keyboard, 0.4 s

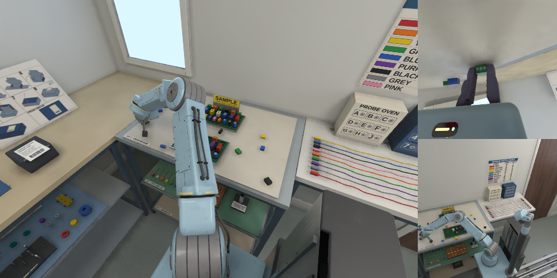R -343 601 770, -28 84 47, -87 -1 -49, 19. Base. Head -63 43. Camera 626, 0 68 73, 100 0 0

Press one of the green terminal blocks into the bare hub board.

> d22 r27 s9 i5 q8 l8 x19
